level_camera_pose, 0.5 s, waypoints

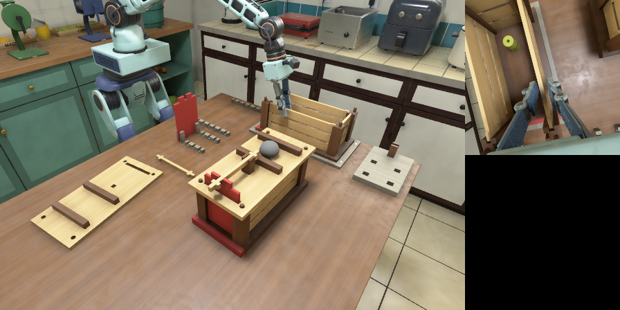R 195 497 941, 25 95 -18, -62 1 -78, 21. Base. Camera 625, 0 60 80, 100 0 0
R549624485525595482438501422021 B500500500

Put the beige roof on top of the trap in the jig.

R538612479524596483438501422044
